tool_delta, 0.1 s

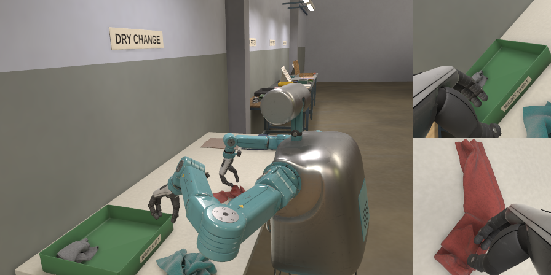R 110 666 1542, 51 86 7, -85 52 -10, 19, tips 15 30 124, 21 64 126, 4 64 125. L -158 517 942, -7 100 5, 85 8 -52, 43, tips 15 -18 124, 21 -75 125, 4 -76 126. Base. Camera 1539, -1 26 96, 100 5 0

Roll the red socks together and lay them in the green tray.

R500496502481501500501t500500500i500500500m500500500 L500500500500500500501t500500500m500501499
